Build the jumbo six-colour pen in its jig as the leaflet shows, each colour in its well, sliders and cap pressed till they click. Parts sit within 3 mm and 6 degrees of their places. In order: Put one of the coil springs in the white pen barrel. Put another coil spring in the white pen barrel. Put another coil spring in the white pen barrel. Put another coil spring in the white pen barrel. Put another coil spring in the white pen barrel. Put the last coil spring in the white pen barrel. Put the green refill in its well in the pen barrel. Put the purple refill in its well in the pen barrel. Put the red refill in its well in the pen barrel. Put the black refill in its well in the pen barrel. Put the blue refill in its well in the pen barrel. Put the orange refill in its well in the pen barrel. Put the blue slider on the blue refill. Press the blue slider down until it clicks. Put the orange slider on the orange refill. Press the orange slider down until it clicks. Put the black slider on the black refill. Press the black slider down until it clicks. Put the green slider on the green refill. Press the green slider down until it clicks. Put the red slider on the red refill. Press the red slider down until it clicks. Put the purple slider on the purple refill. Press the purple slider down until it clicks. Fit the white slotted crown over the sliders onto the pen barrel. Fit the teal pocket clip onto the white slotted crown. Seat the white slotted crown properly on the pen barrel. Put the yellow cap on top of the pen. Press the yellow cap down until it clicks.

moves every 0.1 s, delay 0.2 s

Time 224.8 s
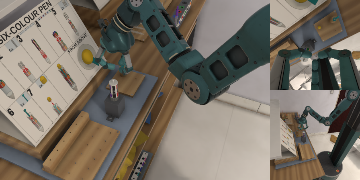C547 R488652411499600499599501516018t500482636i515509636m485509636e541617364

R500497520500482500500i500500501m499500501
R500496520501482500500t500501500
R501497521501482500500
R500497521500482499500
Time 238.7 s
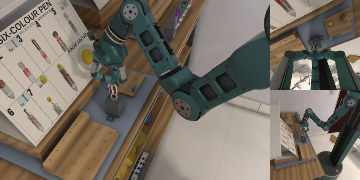C547 R483654398500600500598500522000t500493636i508504637m493504637e537633361

hold
hold
hold
Rt500501499i497498497m503498497
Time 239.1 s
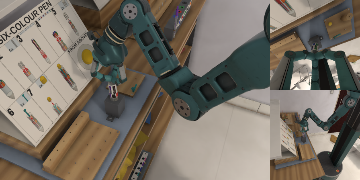C547 R483654398500600500598500522000t500493636i508504637m493504637e537633361

Rt500494500i503502498m497502498
Rt500489501i508505499m491505499
Rt500489501i509505500m490506500
hold
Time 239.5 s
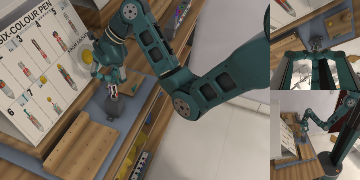C547 R483654398500600500598500522000t500492636i508505637m493504637e537633361

hold
Rm499501500
R500499500
R500496500
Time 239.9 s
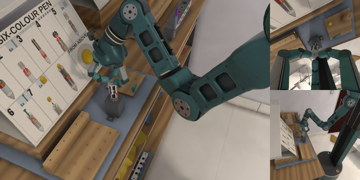C547 R483654398500600500598500522022t500481637i516510637m483510637e538633361

R500492501t500499500i501501500m499501500
R505497507500505500500t500493500i506503500m494503500
R511507516500512500500t500491500i508504500m492504500
R515514521500516500500
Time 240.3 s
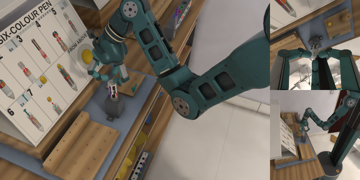C547 R484652399500600500598500519025t500479637i518510637m482510637e537632362

R516516522500517500500
R516516523500517500500
R516517522500517500500
R517517521500517500500
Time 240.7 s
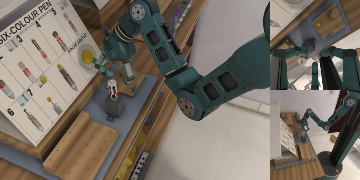C547 R490659409500600499600500494040t500472636i524514637m476514637e542634362

R516516520501516499500
R513512517501513499500
R509509511501509500500
R505505506
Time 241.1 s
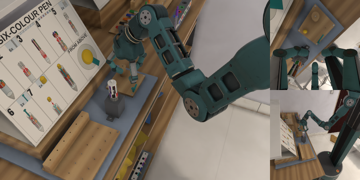C547 R497665417500600499596499472040t500472637i524514637m476514637e545635362

R502502502500501500500
hold
hold
hold
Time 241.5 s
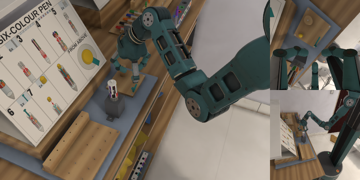C547 R498667419500600500595500468040t500472637i524514637m476514637e546635362

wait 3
Rt500499501i501501501m499501501
Rt500490509i509505509m491505509
Rt500471516i526515516m474515516
Rt500457515i541523515m459523515
R500499500t500458507i539522507m461522507
Rt500473501
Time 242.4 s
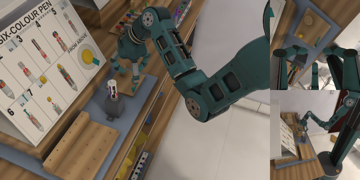C547 R498667419500600500595500468061t500461646i533519646m467519645e546635362

Rt500485498i512507498m488507498
hold
hold
Rt500499500
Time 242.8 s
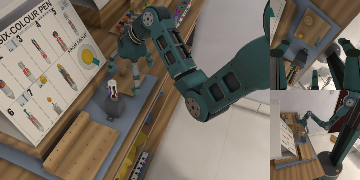C547 R498666419500600500595500468147t500419653i571541653m429541653e546635362

Rt500507500i497498500m504498500
Rt500514500i492495500m508495500
Ri490494500m511494500
Rt500509500i490494500m510494500
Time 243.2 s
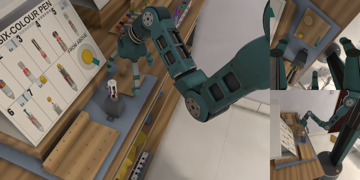C547 R498666419500600500595500468148t500417652i573542652m427542652e546635362

Rt500505500i490494500m510494500
Rt500504500i491495500m504498500
Rt500504500i496498500m504498500
Rt500503500i501500500m501500500
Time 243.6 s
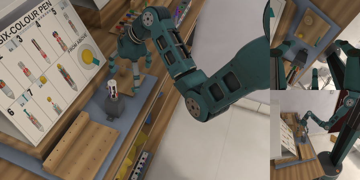C547 R498666419500600500595500468122t500431652i560535653m440535653e546635362

Rt500498500i495497500m507496500
Rt500498500i498499500m502499500
Rt500501500i500500499
Rt500506500i496498500m505497500
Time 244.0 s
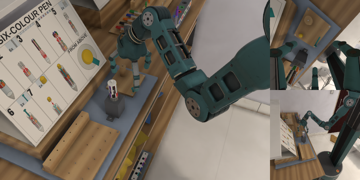C547 R498666419500600500595500468112t500434653i555532653m445532652e546635362

Rt500503500i498499500m503498500
Rt500507500i493496500m507496500
Rt500511500i490494500m509495500
Ri490494500m510494500
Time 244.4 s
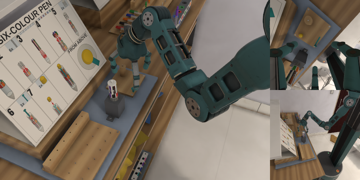C547 R498666419500600500595500468105t500437652i552530652m449529652e546635362

Rt500508500i490494500m509495500
Rt500506500i496497500m504498500
Rt500504500i496498500m503498500
Rt500504500
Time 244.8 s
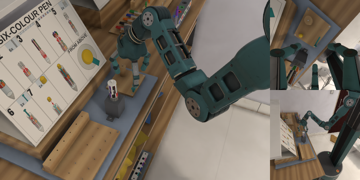C547 R498666419500600500595500468083t500448653i542524652m458524653e546635362

Rt500501500
Rt500505499i494496499m506496499
Rt500503500i498499500m502499500
Rt500508500i494496500m506496500
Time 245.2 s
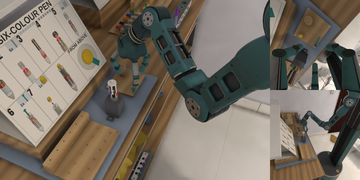C547 R498666419500600500595500468075t500453653i539522652m461523653e546635362

Rt500511500i491495500m509495500
Rt500512500i490494500m510494500
Rt500512500i490494500m510494500
Rt500502500i498499500m502499500
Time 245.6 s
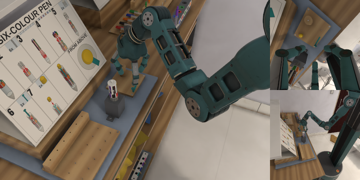C547 R498666419500600500595500468053t500464652i529517652m470517652e546635362

Rt500505499i493496498m507496498
Rt500504500i498499500m502499500
Rt500504499i496498499m504498499
Rt500506499i493496498m507496498
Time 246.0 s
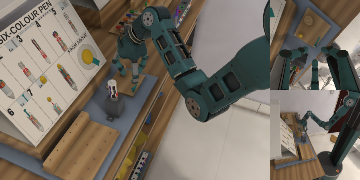C547 R498666419500600500595500468038t500471652i523513651m477513651e546635362

R500501500t500503501i498499501m503498501
R500506500t500508501i494497501m506496501
R500512500t500503501i499499502m501499502
R499520499500499500500t500505500i497498500m503498500
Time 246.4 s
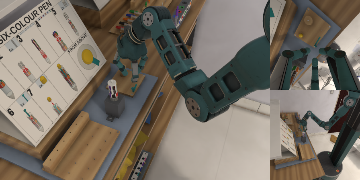C547 R498667419500600500595500468029t500476652i519511651m481511651e546635362

R499524499500498500500t500502499i498499499m503499499
R499521499500498500500t500506498i493496497m507496497
R500514499t500501500i499499500m501500500
R500507500t500503499i496498498m504498498
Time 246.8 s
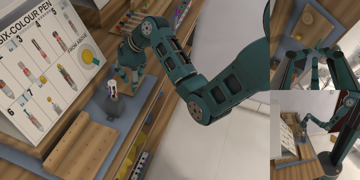C547 R498676419500600499595500470019t500482652i516509651m485509652e547636359

R500502500t500499502i502501502m498501502
Rt500502499i498499499m502499499
Rt500505498i494496497m506496497
Rt500499500i501501501m499501501
hold
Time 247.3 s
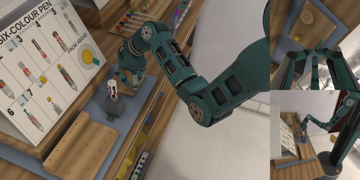C547 R498678419500600500595500470015t500484652i513508651m487508651e548636359

hold
hold
R500503500
R500507500
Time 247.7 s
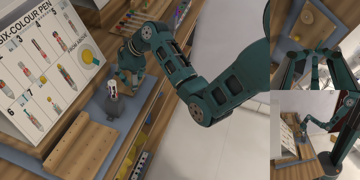C547 R498678419500600500595500470017t500483652i515508652m486508652e548636359

R500509499500499500500
R499508500
R500507500
R500505500
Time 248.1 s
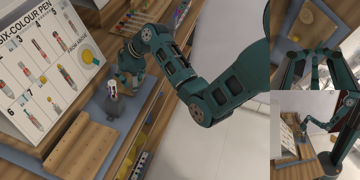C547 R498681418500600500596500471018t500483652i515509652m485509652e548637358

hold
R500501500
Rt500502500i498499500m502499500
Rt500504500i496498500m504498500
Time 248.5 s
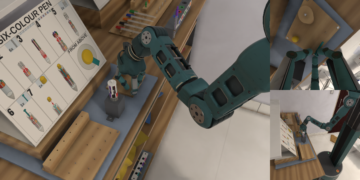C547 R498683419500600500596500471018t500483652i515509652m485509652e548637358

Rm504497500
Rt500504500i495497500m505497500
Rt500504500i495497500m505497500
Rt500504500m505497500
Rt500504501i495497500m505497500
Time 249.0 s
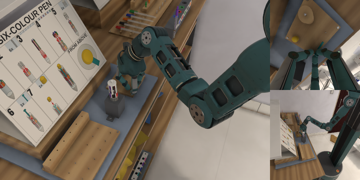C547 R498683419500600500596500471010t500487652i511507653m489506653e548637358

Rt500504501i497498500m503499500
Rt500501499i497498498m503498498
Rt500504497i493496495m507496495
Rt500505496i492495494m509495494
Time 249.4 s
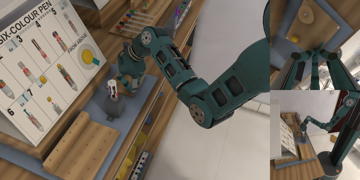C547 R498683418500600500596500471002t500490653i508505654m492504654e548637358

Ri493496495
Rt500504498i493496496m507496496
Rt500503498
hold
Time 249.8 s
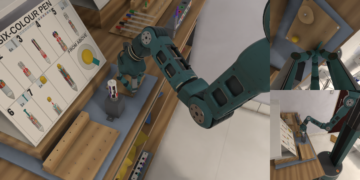C547 R498683419500600500596500471000t500492651i507504652m493504652e548637358

R500498500
R500496500
R500495500
R500495500
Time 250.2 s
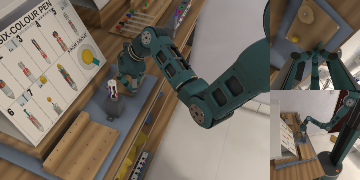C547 R498683418500600500596500471000t500492651i507504652m493504652e548637358

hold
hold
hold
hold
